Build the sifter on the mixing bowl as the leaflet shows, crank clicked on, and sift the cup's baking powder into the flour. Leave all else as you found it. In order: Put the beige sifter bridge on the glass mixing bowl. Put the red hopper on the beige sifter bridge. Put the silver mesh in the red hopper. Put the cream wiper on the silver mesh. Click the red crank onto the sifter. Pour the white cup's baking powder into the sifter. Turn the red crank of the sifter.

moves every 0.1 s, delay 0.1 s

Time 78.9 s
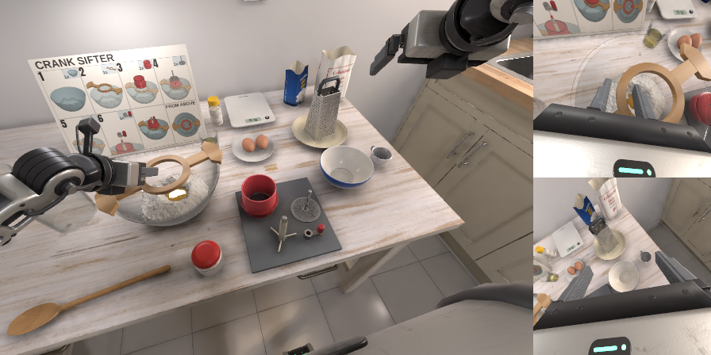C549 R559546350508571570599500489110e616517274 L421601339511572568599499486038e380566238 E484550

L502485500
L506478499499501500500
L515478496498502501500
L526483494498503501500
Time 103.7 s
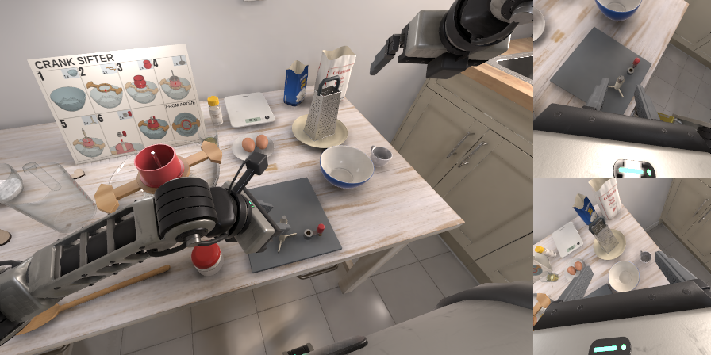C549 R559546350508571570599500489110e616517274 L500597302552576538559500419046e407579259 E484550

L505510505
L508517507
L510522508
L509522506
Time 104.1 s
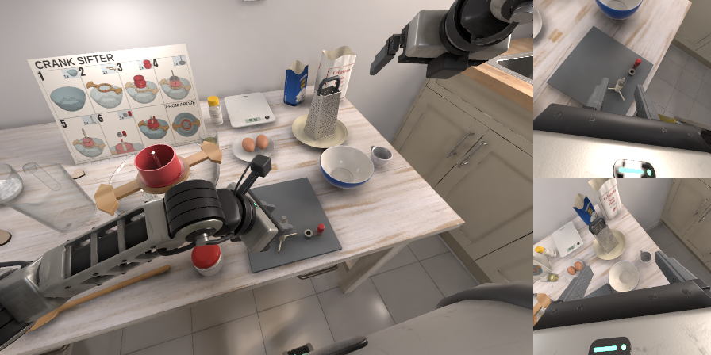C549 R559546350508571570599500489110e616517274 L502600304552576538559500419046e409580259 E484550

L507519505
L504513503
L502507501
L501503500
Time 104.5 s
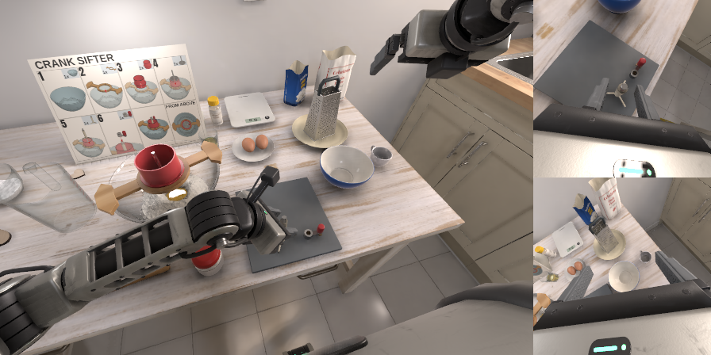C549 R559546350508571570599500489110e616517274 L505609307552576538559500419046e412583258 E484550

L500501500
hold
L500500500499500501460
L500500500500500500460
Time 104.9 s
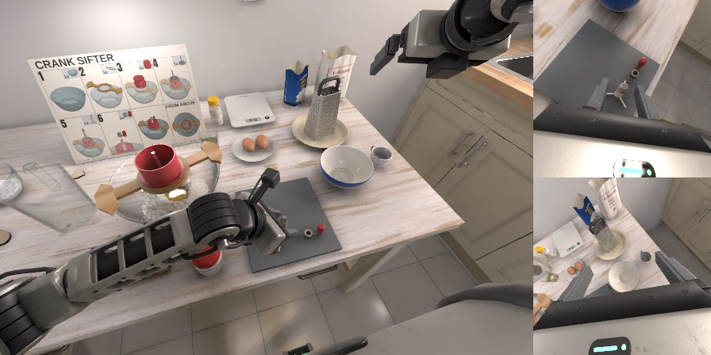C549 R559546350508571570599500489110e616517274 L506610307552576538559500419046e412583258 E484550

L500500500500500500475
hold
hold
hold
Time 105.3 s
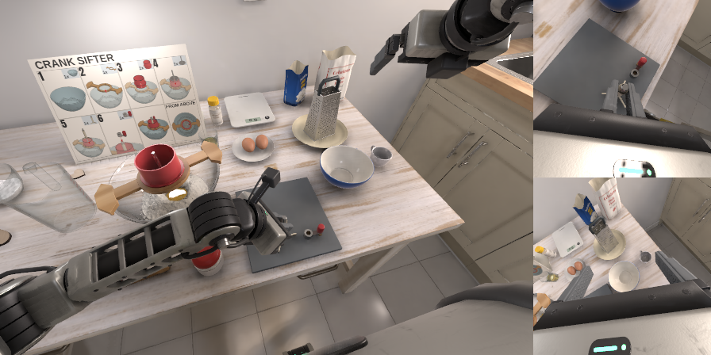C549 R559546350508571570599500489110e616517274 L506610307552577537559500419015e412583258 E484550

L500496500
L499491501
L494483502
L488477504
L479472506500501500500
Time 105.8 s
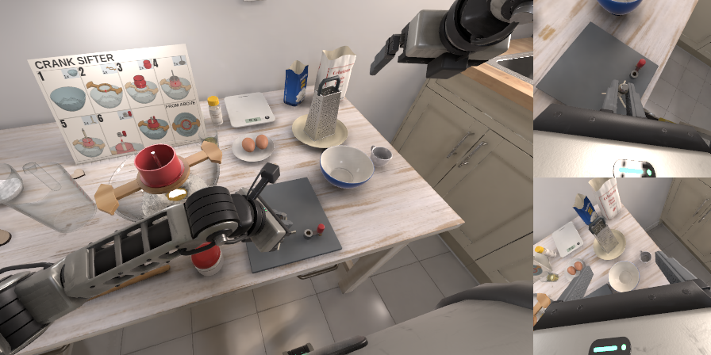C549 R559546350508571570599500489110e616517274 L505606307552577538559500419015e411581259 E484550

L472469509
L466468511
L463468512
L462468512500501500500
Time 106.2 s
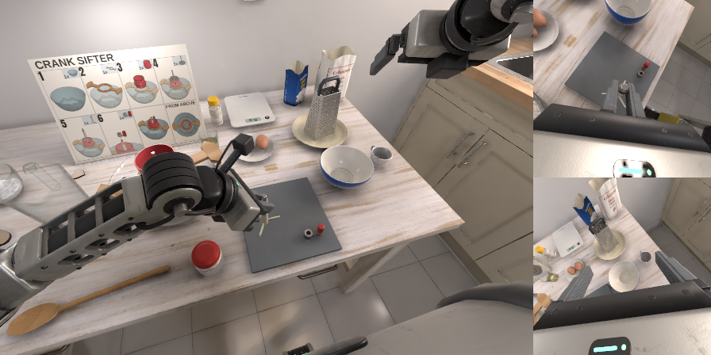C549 R559546350508571570599500489110e616517274 L493593311552577537558500418015e403574261 E484550

L462468512
L462469512
L461469512
L461468513500501500500
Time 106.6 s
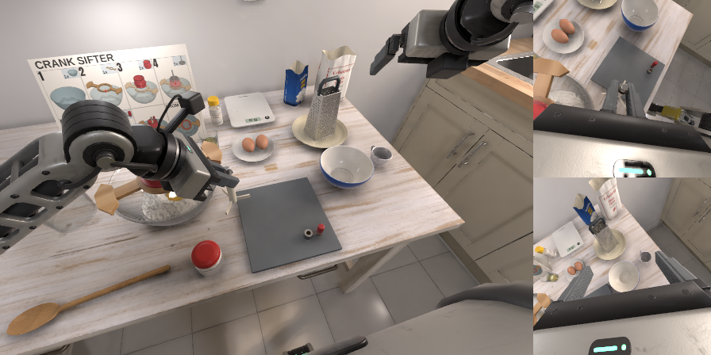C549 R559546350508571570599500489110e616517274 L476579316553577537557500418015e392565259 E484550

L462468513
L462469512
L462470512
L461477512500501500500
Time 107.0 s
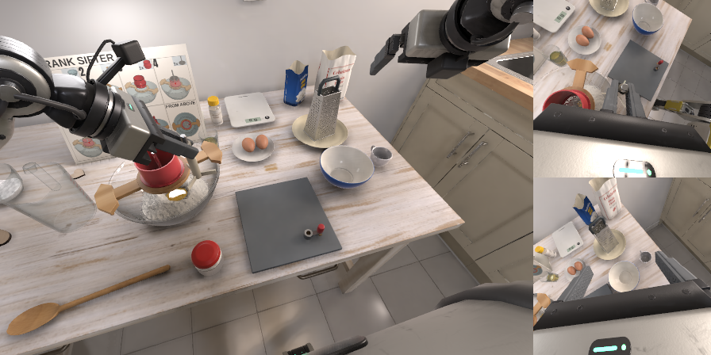C549 R559546350508571570599500489110e616517274 L460565321553577536556500417015e384556256 E484550

L461487512
L464498512
L470506510
L479510507
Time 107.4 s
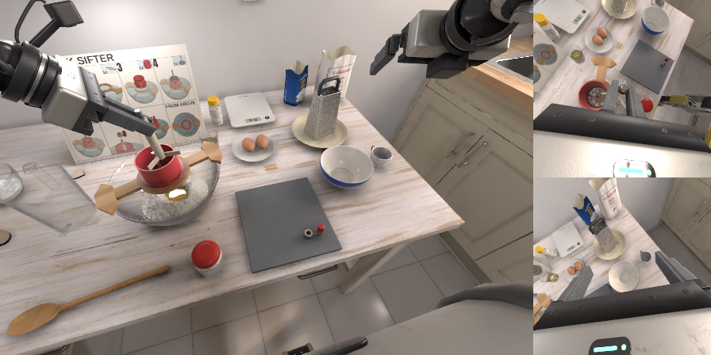C549 R559546350508571570599500489110e616517274 L443559326554577536555500417015e380551253 E484550

L487508504
L493505502
hold
hold
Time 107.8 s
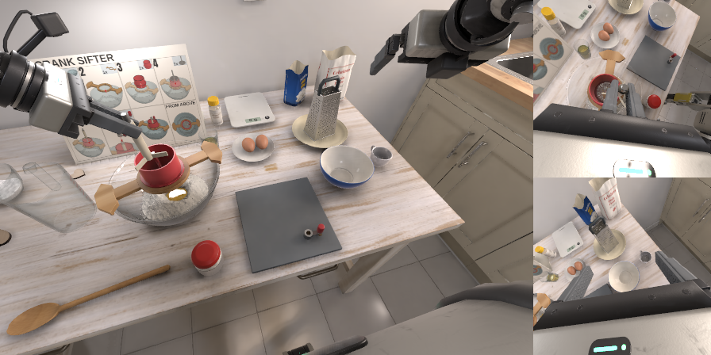C549 R559546350508571570599500489110e616517274 L437562328553577536556500417015e379552250 E484550

hold
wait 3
L499501505
L497502511
L496504517
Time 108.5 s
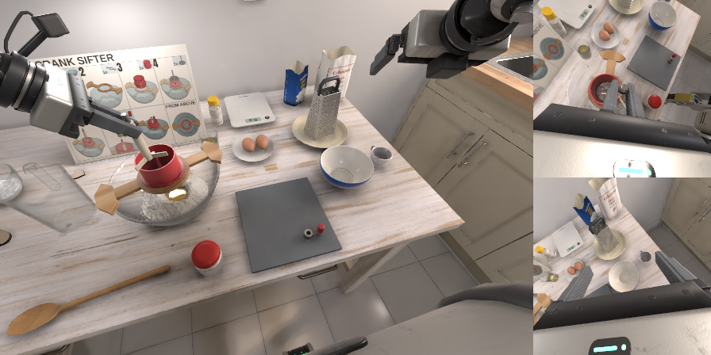C549 R559546350508571570599500489110e616517274 L436562329553577536556500417015e379552251 E484550

L495505519
L496505514
L498504507
hold
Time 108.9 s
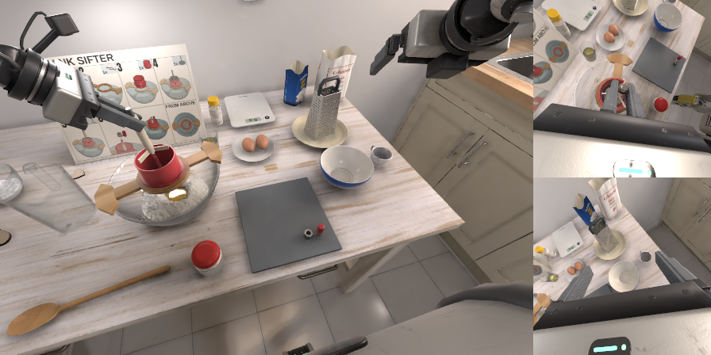C549 R559546350508571570599500489110e616517274 L435564336554577535556500417015e382552255 E484550

L500501500
hold
hold
hold
L500502500
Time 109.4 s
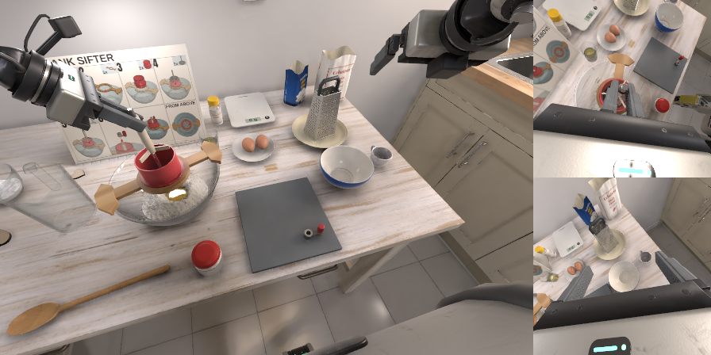C549 R559546350508571570599500489110e616517274 L435565336553577536556500417015e382552255 E484550

L500505500499500500500
L500506499
L500505500
L500504500
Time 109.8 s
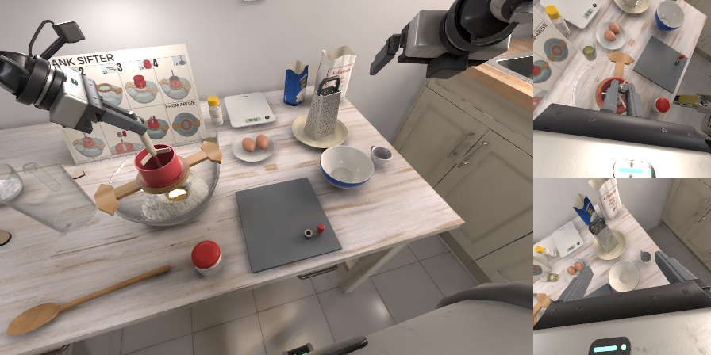C549 R559546350508571570599500489110e616517274 L435567336553577535556499417015e382553255 E484550

hold
L500501500
hold
hold
L500504500
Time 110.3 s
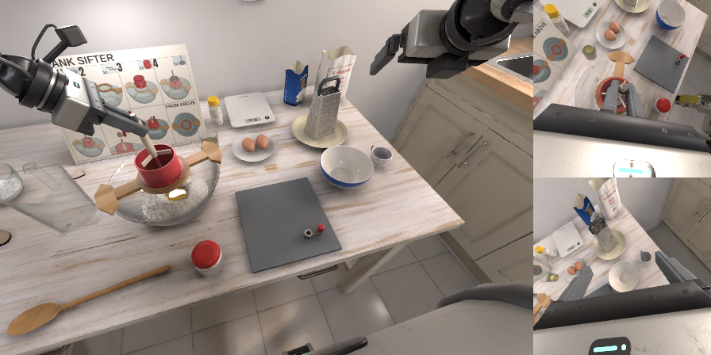C549 R559546350508571570599500489110e616517274 L435568336553577535556499417015e382553254 E484550

L500510500
L500518500
L500523500
L500525500501500500500
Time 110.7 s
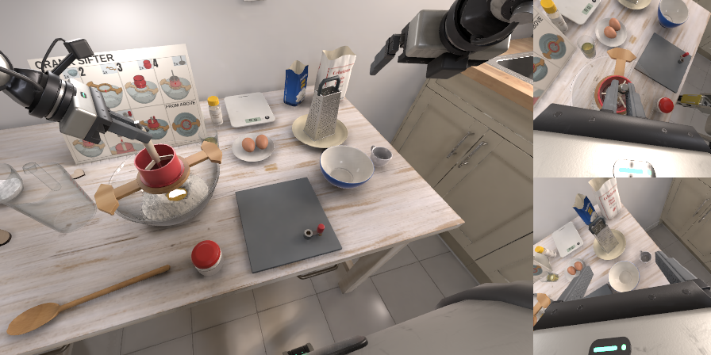C549 R559546350508571570599500489110e616517274 L435573336553577535556499417015e382555253 E484550

L500525500
L500523500
L500518500
L500511500
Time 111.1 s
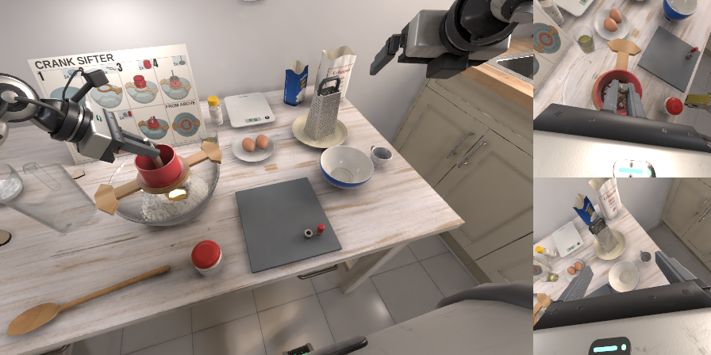C549 R559546350508571570599500489110e616517274 L435584336553577536556500417015e383559251 E484550

L500506500
hold
L500501500500500500523
hold
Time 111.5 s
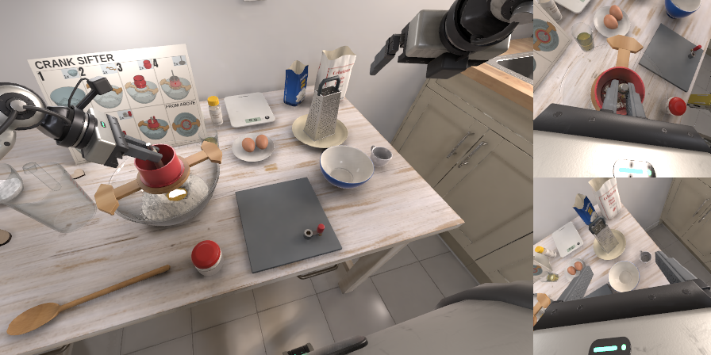C549 R559546350508571570599500489110e616517274 L435586336553577536556500417015e383561250 E484550

hold
hold
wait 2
L499496500
L499491499
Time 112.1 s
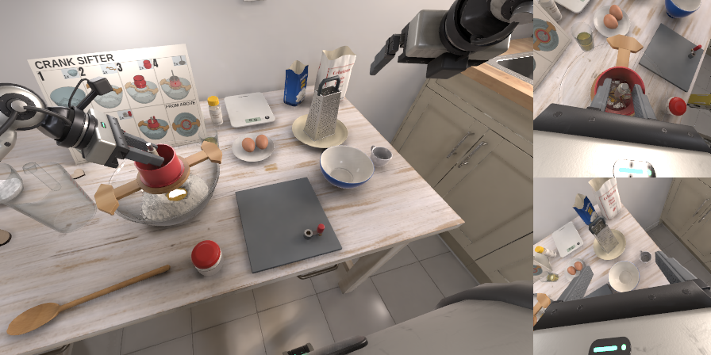C549 R559546350508571570599500489110e616517274 L435586336553577536556500417038e383561250 E484550

L498483498
L498476497
L503472495500501500500
L511471493
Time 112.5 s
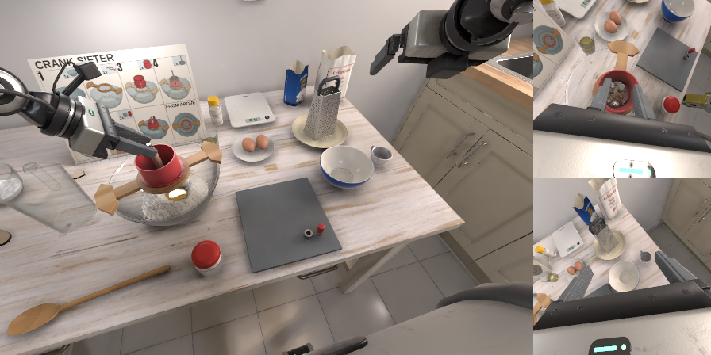C549 R559546350508571570599500489110e616517274 L434578335553577536556500417038e382558250 E484550

L522475491
L532482489
L539494487500501500500
L543506486
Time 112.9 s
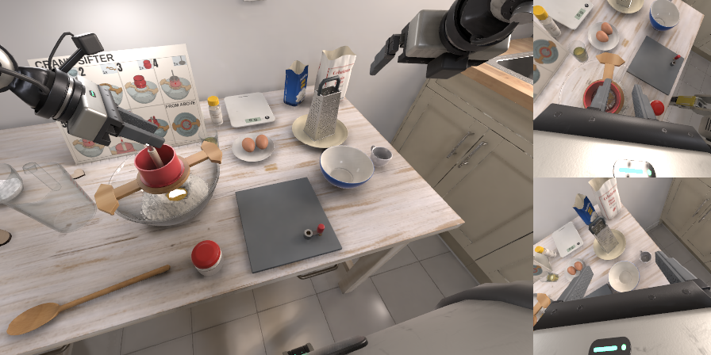C549 R559546350508571570599500489110e616517274 L442569332553577536555500417038e382555253 E484550

L543517486500501500500
L543524485
L543527485
L543527486500501500500
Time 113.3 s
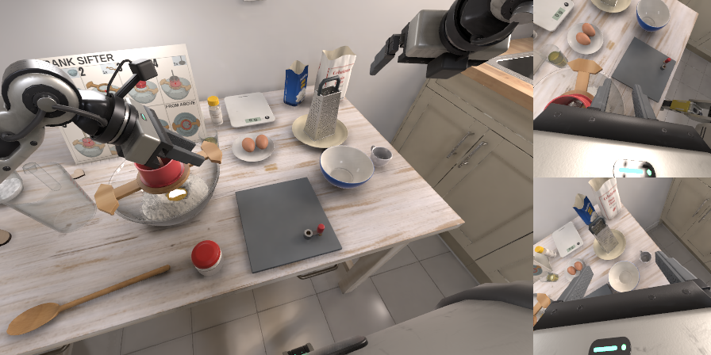C549 R559546350508571570599500489110e616517274 L463576325554577535554500416038e387560256 E484550

L543527486
L543527486500501500500
L543527486
L543527486500501499500
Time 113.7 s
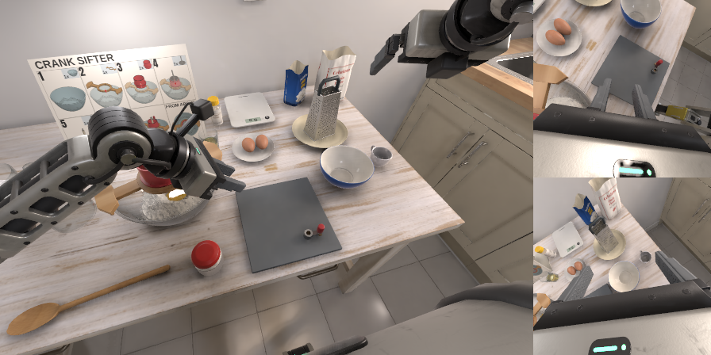C549 R559546350508571570599500489110e616517274 L482588319554577534553500415038e395567260 E484550

L543527486
L542527486500501500500
L542527486
L542527486
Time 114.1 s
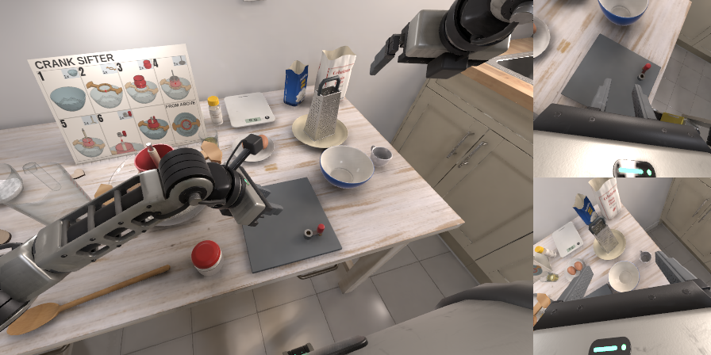C549 R559546350508571570599500489110e616517274 L501600313555577533552500414038e407576262 E484550

L538524487
L533520488500501500500
L523514492
L514509495
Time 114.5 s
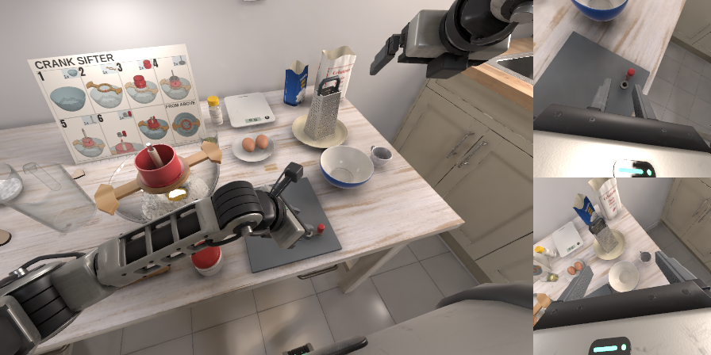C549 R559546350508571570599500489110e616517274 L516610307555577533551500414038e420582263 E484550

L506504498
hold
L500500500
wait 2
L501505501
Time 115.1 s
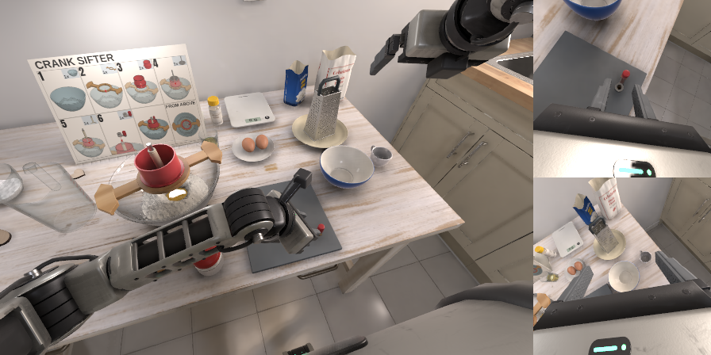C549 R559546350508571570599500489110e616517274 L519611307555577533551500414038e423584262 E484550

L502511502
L504518502
L505522503
L505522503
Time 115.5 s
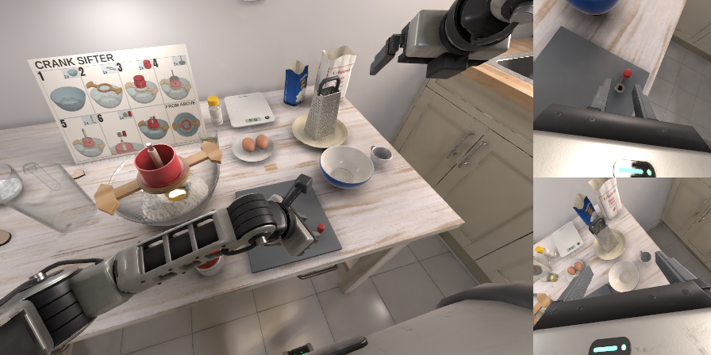C549 R559546350508571570599500489110e616517274 L520617307555577533551500414038e424585261 E484550

L504518502
L503512502
L501507501
L501503500
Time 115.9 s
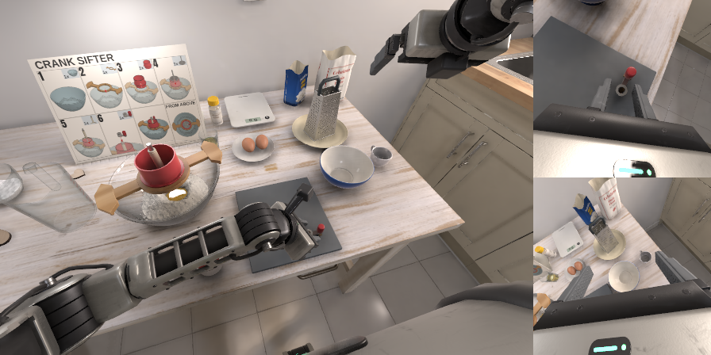C549 R559546350508571570599500489110e616517274 L522624308555577533551500414038e426587260 E484550

L500501500
hold
L500500500500499499462
hold
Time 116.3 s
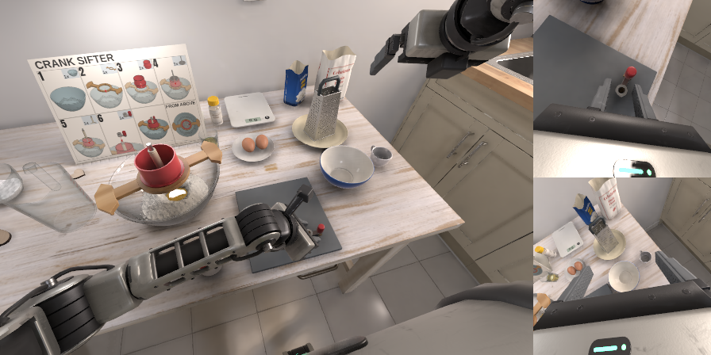C549 R559546350508571570599500489110e616517274 L522624308555577533551500414038e426587260 E484550

L500500500500500500500
hold
hold
hold
R502505501501498500478 L500495500
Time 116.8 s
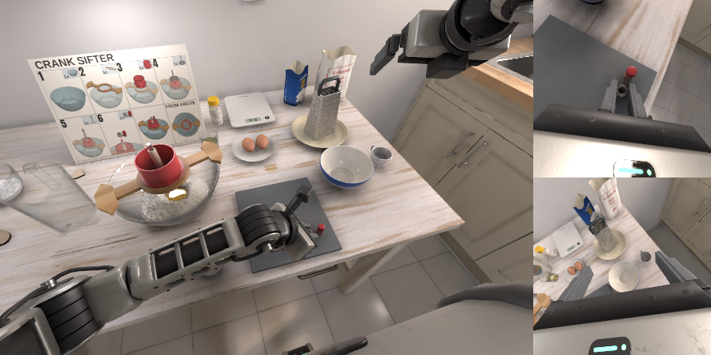C549 R559546350508571570599500489110e616517274 L522624308555577533551500414018e426587259 E484550

R506513503501496500500 L499490500
R511523506502493501500 L495484501500499500500
R515533508503490501500 L490478503500498500500
R518541510504487501500 L480473506500496500500
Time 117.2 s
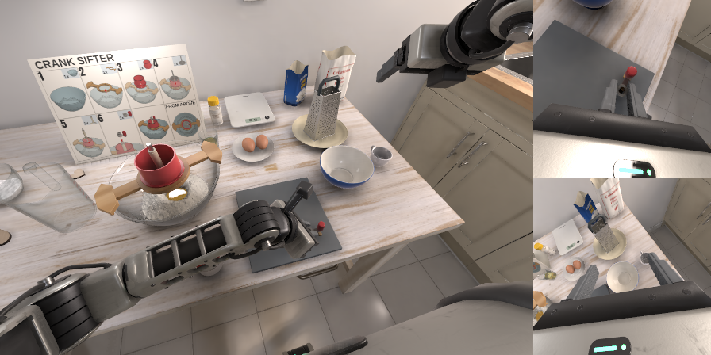C549 R562551351503570572600501495088e618526271 L521620308555576533552500414018e425586260 E484550

R520545512504486501500e500556468 L470472509500494500500
R521546512504486500500e497544468 L462473511500492500500
R522547512504485500500e496532471 L456474513500491500500
R521547511504485501500e497520477 L454474513500490500500
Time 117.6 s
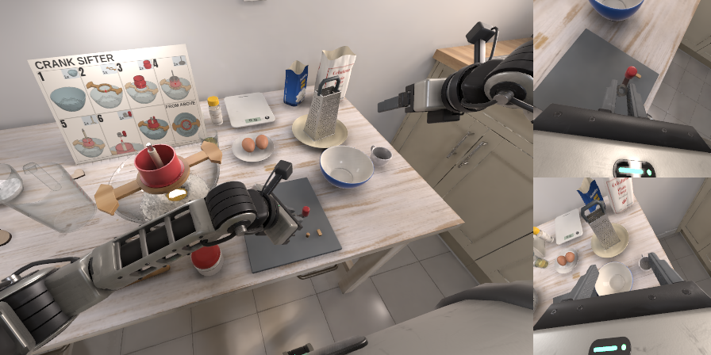C549 R570570356488566574599502515088e618549258 L509609312552576538559500419018e417583261 E484550

R521547511504485501500e499508486 L455474513500490500500
R520545510505485501500e501499495 L456475512500491500500
R520543510505486501500e500499503 L457477512500492501500
R520539510504488500500e496508508 L457476513500491501500
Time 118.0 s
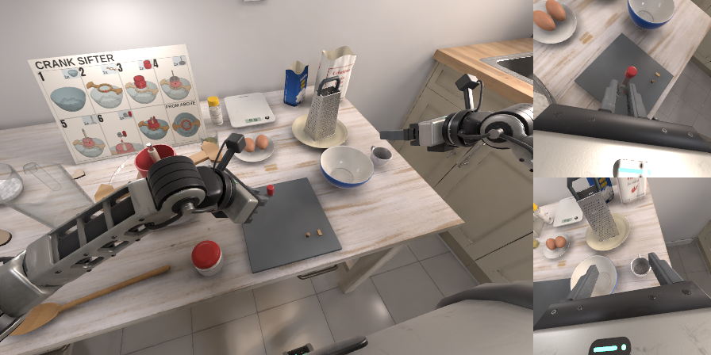C549 R579591361470561573593502537088e618554252 L489597317547576545570500428018e404577258 E484550

R519536510504489500500 L455475513499490500500
R512528507503491500500 L454474513500490500500
R506518504502493500500 L454475513500491500500
R503508501 L454475513500491500500
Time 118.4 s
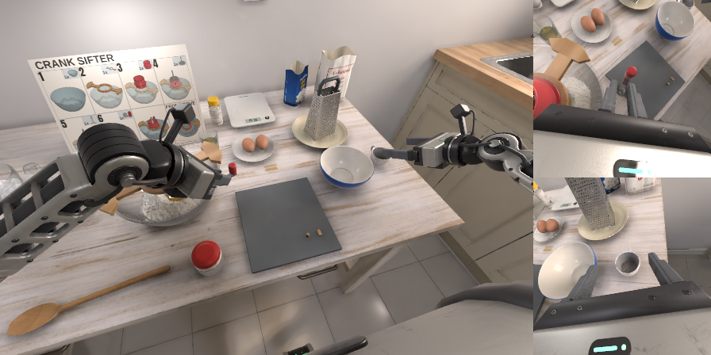C549 R586605365458557571587501550088e614561255 L472588322540577550578500438018e394571255 E484550

R501503500501499500500 L454475513500491500500
L458476512500491500500
L463479510500492500500
L472484507500494500500
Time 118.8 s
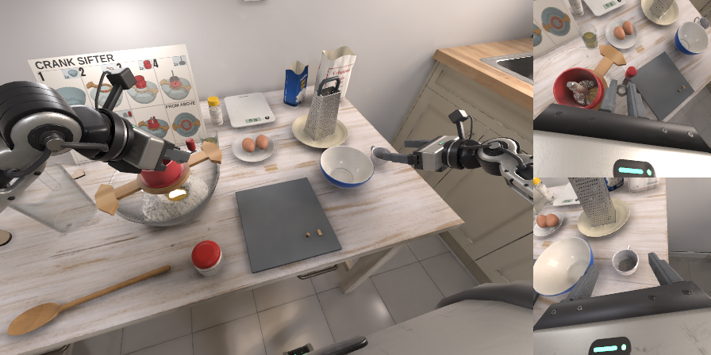C549 R587608365455556570584500554088e612565256 L451576328533576556587499450018e386563251 E484550

L482490505500496500500
L491496503
hold
hold
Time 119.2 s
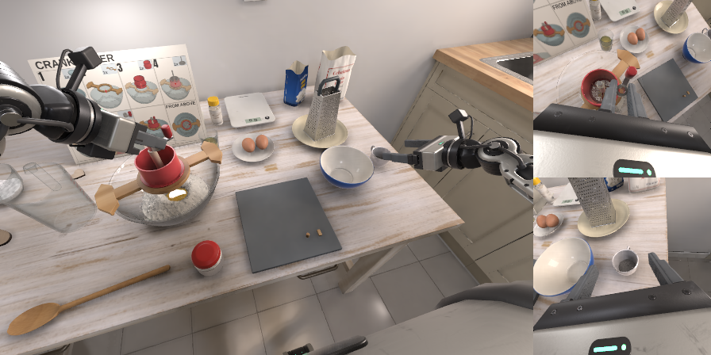C549 R587608365455556570584500554088e612564256 L442571330529577557590499456018e383560250 E484550

hold
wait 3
L497500502
L493500505
L488501510
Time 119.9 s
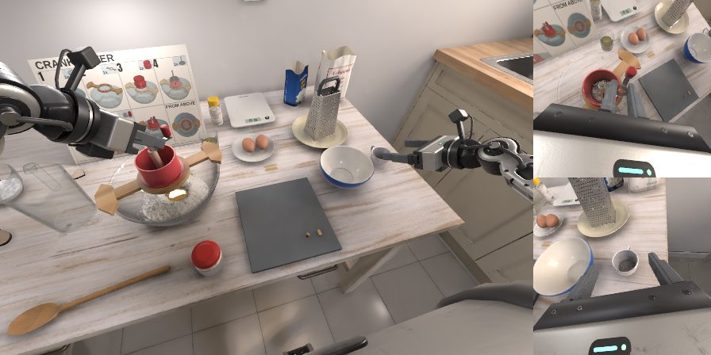C549 R587608365455556570584500554088e612564256 L441571331529577558590499456018e383560250 E484550

L485503513
L486505512500500501500
L489505510
L494504506
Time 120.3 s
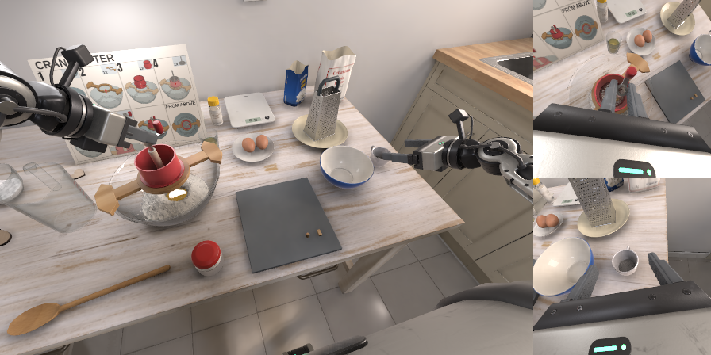C549 R587608365455556570584500554088e612564256 L435573336529577557590500455018e382560250 E484550

L497503502
L499502500
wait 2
L500501500
L500503500501500499500
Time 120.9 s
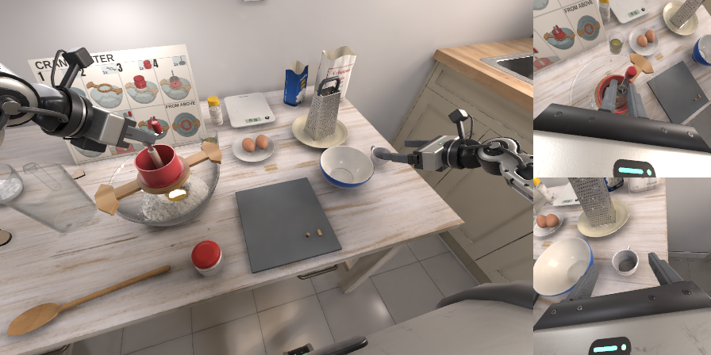C549 R587608365455556570584500554088e612564256 L434574337528577558590500456018e382560249 E484550

L500505500
L500505500
L500506500
L500506500
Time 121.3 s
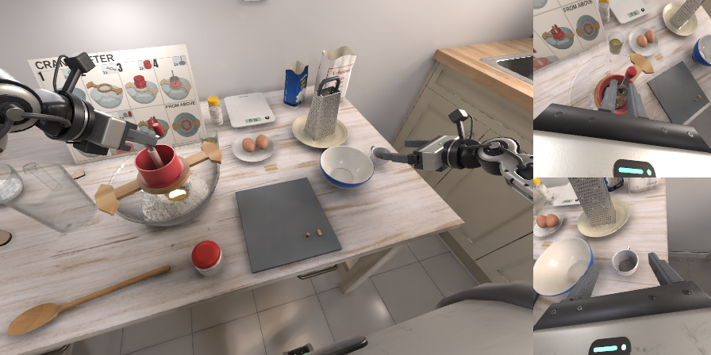C549 R587608365455556570584500554088e612564256 L434575337529576558590500456018e382561248 E484550

L500506500
L500506500
L500504500
hold
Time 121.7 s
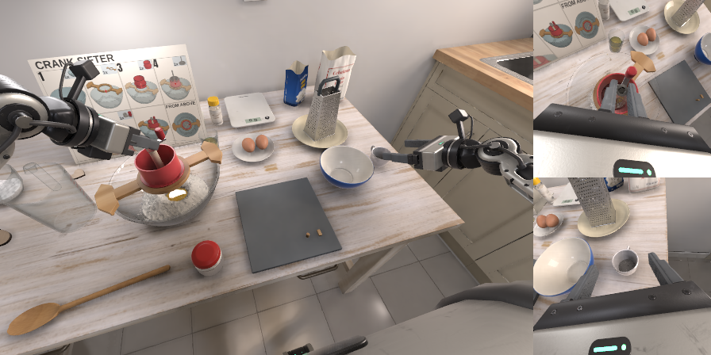C549 R587608365455556570584500554088e612564256 L434578337529576558590500456018e382562248 E484550

hold
L500502500
L500504500
L500507500
L500509500
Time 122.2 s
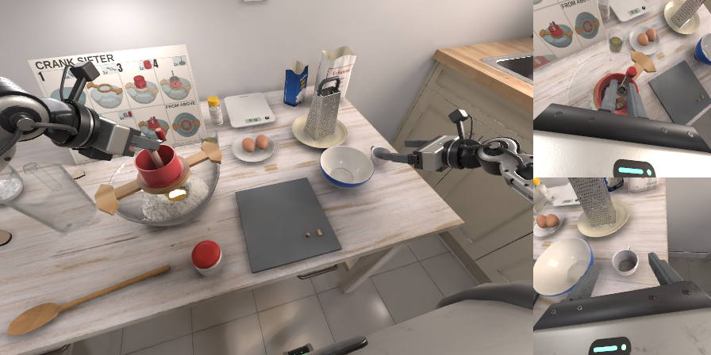C549 R587608365455556570584500554088e612564256 L434578337529575559590500456018e382562248 E484550

L500512500
L500514500
L500516499
hold
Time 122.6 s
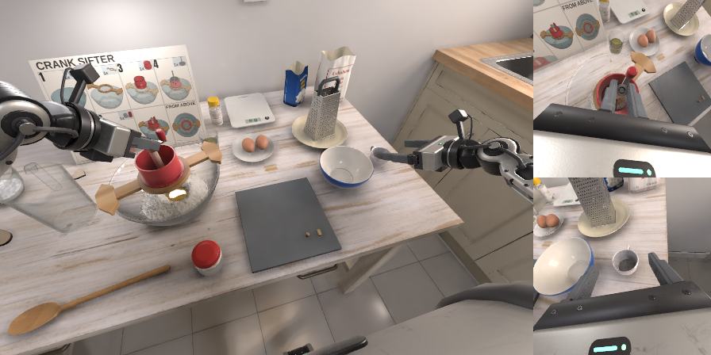C549 R587608366455555570584500554088e612564256 L434579338529574560590501456018e382563247 E484550

hold
L500513500496500501500
L500510500495500501500
L500506499494501501500
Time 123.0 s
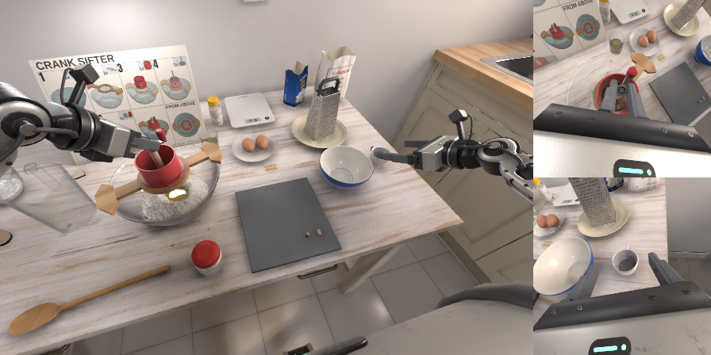C549 R587608366455555570584500554088e612565256 L434579338529574561590501456018e382563247 E484550

R500500501 L500502499495501501500
L500499499496500501500
L500497499497500501500
L501496500
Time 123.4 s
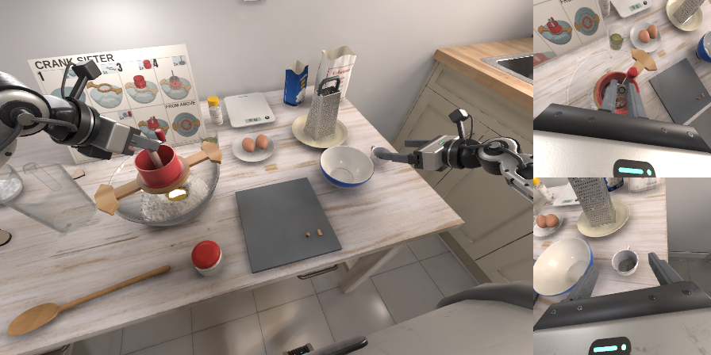C549 R587608365455556570584500554088e612564256 L434578337528578556590499456018e383561249 E484550

L501498500
hold
hold
L500501500
L500502500501500499500
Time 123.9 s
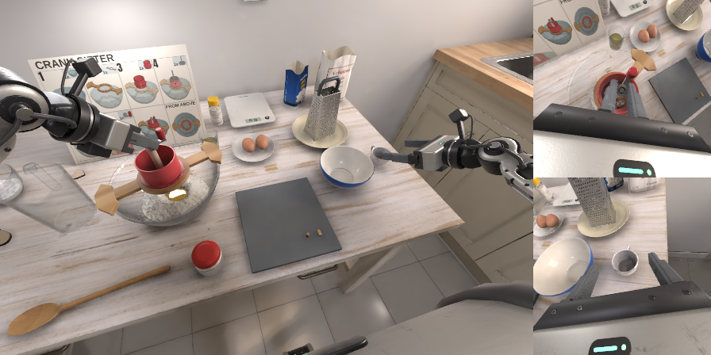C549 R587608365455556570584500554088e612564256 L434578337528579555590499455018e383561250 E484550

L500503500502500499500
L500502500503500499500
hold
L500501501500500500522
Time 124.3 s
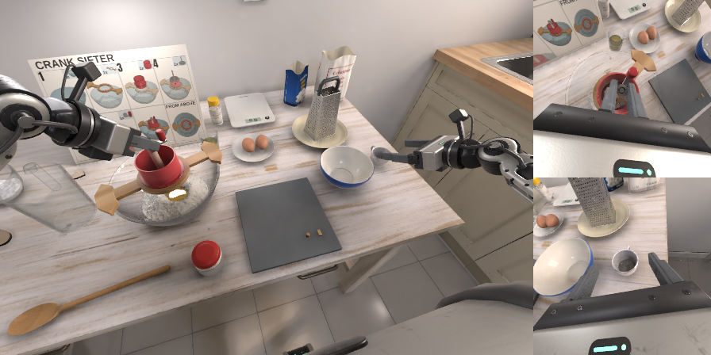C549 R587608365455556570584500554088e612564256 L434579337529577557589500455018e382562248 E484550

L500501501
hold
hold
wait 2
R499504502 L499496499
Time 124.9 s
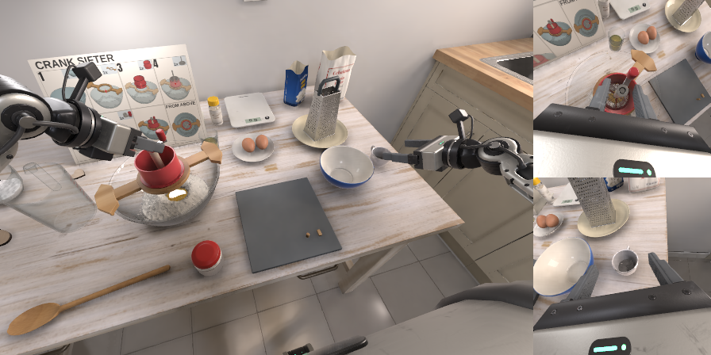C549 R587608365455556570584500554088e612564256 L434579337529577557589500455040e383562248 E484550

R497508505 L499491498
R495514509 L497485497500499500500
R494520512 L492481495500498500500
R493523512499500500500 L483482492500495500500
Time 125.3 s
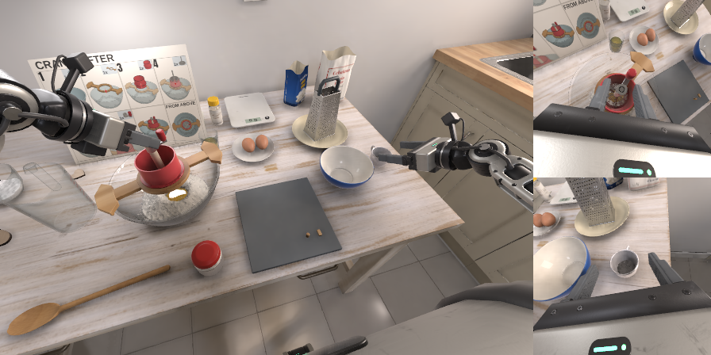C549 R586613368455556570584500554088e611567258 L433574336528577557590500456040e382560248 E484550

R493522511 L474486490500491500500
R495518508 L462494489500487500500
R496515505 L454502487499484500500
R498510503 L449506486499482500500
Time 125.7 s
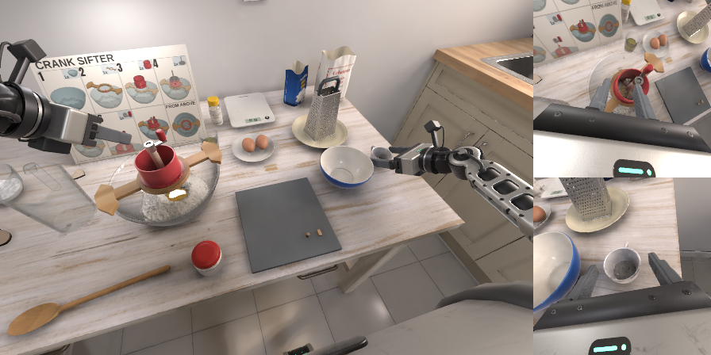C549 R583621372455556569584501554088e605573264 L423569332521577561595500468040e377557242 E484550

R499506502500500499460 L448506485499481500500
R500502501500500499460 L447507485499481501500
R500500500500500500460 L448507485499482501500
R500500500500500500460 L453507486499483500500
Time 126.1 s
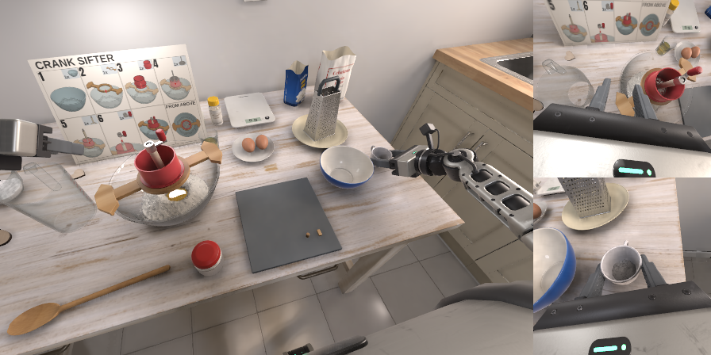C549 R583624373455556569584500554058e603574265 L397572325502578563600500498040e371553228 E484550

R500500500500500500490 L459506488499485500500
R500500500500500500490 L471504492500490501500
R500500500500500500490 L482502495500494501500
L492501497500497500500
